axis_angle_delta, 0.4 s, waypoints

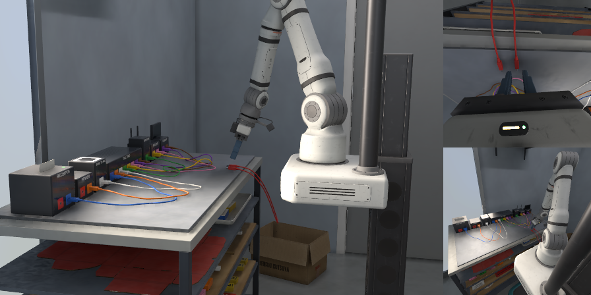R 384 -174 67, 35 4 -94, -13 99 -1, 23. Base. Camera -19 1758 434, 22 -96 -17, -97 -23 0

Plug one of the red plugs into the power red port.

position: 0.2 -0.1 -4.4; rotation: 0.17 0.05 -0.98 1.4
base: 0.0 0.0 0.0
